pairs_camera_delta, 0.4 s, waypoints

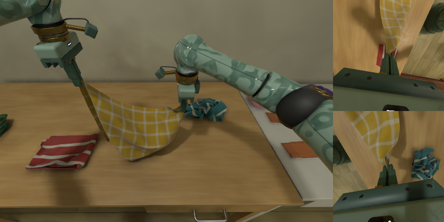R 61 -13 543, 0 70 71, 1 -71 70, 3. L -263 -89 433, 0 71 71, 1 71 -71, 2. Base. Head 0 45. Camera 1408, 0 -71 -71

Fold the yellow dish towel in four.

R: position x=+36 y=-41 z=-33 rotation rx=-0.3 ry=+0.1 rz=+0.0 grip=+3 | L: position x=-3 y=-15 z=+6 rotation rx=+0.2 ry=-0.1 rz=+0.1 grip=+1 | base forward=+0 left=+0 turn_left=+0.0 | head pan=-0.1 tilt=+0.0
